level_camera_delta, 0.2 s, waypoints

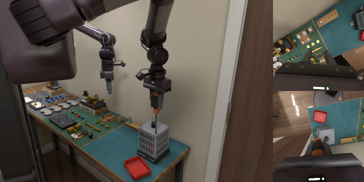R 79 352 755, 0 100 0, -68 0 73, 29. L -161 400 1068, 0 100 0, 24 0 -97, 44. Base. Camera 647, 0 36 93, 100 1 0

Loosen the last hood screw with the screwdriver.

R500502500500447500471 L500500500499499500500 B500500500
